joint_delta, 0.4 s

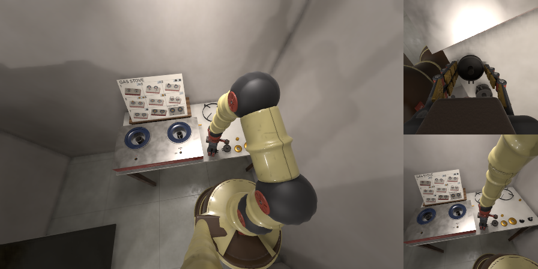R joints -18 10 45 109 0 15 -62, 415 129 58, 1 0 -100, 99 -17 1, 70. Torso joints 243. Base. Camera 43 195 956, 48 1 -88, 3 -100 0

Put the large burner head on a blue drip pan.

R437440435510499620631491 B500500500
